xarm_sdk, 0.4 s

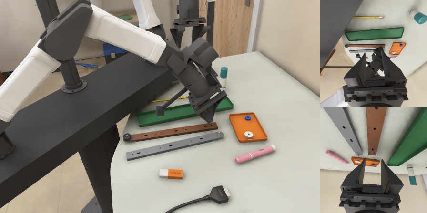R 387 172 47, 40 42 -81, -73 68 -1, 44. L 256 250 210, 20 -28 -94, 63 77 -9, 44. Camera 688 -361 544, -54 59 -60, 77 63 -8
right.set_servo_cartesian([387.3, 171.7, 46.9, -179.6, 35.9, -133.0])
right.set_gripper_position(495)
left.set_servo_cartesian([255.9, 250.3, 209.9, -174.3, 19.1, 142.3])
left.set_gripper_position(498)

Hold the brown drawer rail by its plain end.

right.set_servo_cartesian([384.6, 167.9, 13.8, -179.2, 34.7, -132.2])
left.set_servo_cartesian([255.8, 250.4, 209.8, -174.3, 19.0, 142.2])
